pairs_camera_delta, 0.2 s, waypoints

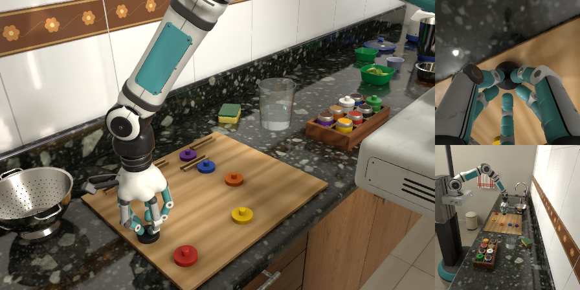R -152 167 844, 4 86 50, 58 -43 70, 26, tips 0 -21 147, 20 -7 146, 12 17 147, -12 17 147, -20 -7 147. Base. Camera 1463, -3 -86 -50

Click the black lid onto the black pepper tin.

position x=+0 y=+9 z=+5 rotation rx=-0.2 ry=+0.1 rz=+0.5 grip=-10 thumb thumb_x=+0 thumb_y=+6 thumb_z=+0 index index_x=-4 index_y=+2 index_z=+0 middle middle_x=-3 middle_y=-5 middle_z=+0 ring ring_x=+3 ring_y=-4 ring_z=+0 little little_x=+5 little_y=+2 little_z=+0 | base forward=+0 left=+0 turn_left=+0.0
